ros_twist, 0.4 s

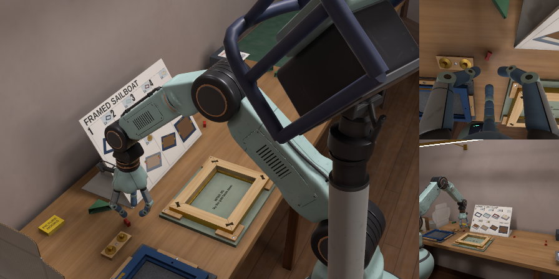R 542 -32 68, 0 2 -100, -46 -89 -2, 37, tips 0 -27 147, 23 13 146, -23 14 146. Base. Camera -110 740 1021, 38 -71 -59, -88 -47 0

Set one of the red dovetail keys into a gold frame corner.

twist: {linear: {x: 0.045, y: 0.024, z: -0.038}, angular: {x: 0.00, y: 0.19, z: -0.89}}
gripper: {position: 0.037}
thumb: {thumb_x: 0.000, thumb_y: 0.000, thumb_z: 0.000}
index: {index_x: 0.000, index_y: 0.000, index_z: 0.000}
middle: {middle_x: 0.000, middle_y: 0.000, middle_z: 0.000}
cmd_vel: {linear: {x: 0.000, y: 0.000}, angular: {z: 0.000}}
